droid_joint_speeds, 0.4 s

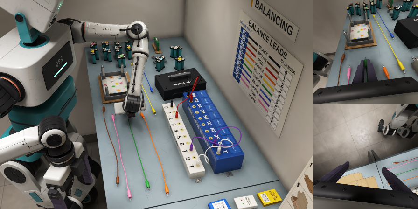R joints 124 83 -109 116 -83 97 -147, 380 -400 193, 9 0 -100, 0 100 0, 128. L joints 94 11 -124 97 107 -99 19, 314 199 21, -35 62 -71, 87 49 0, 10. Torso joints 355. Base. Camera 730 -879 982, -19 75 -63, 97 25 0

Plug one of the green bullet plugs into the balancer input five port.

[0.00, 0.00, 0.00, 0.00, 0.00, 0.00, 0.00, 0.00, 0.16, 0.07, 0.11, 0.12, 0.11, -0.13, 0.02, 1.00, 0.000, 0.000, 0.000, 0.000]
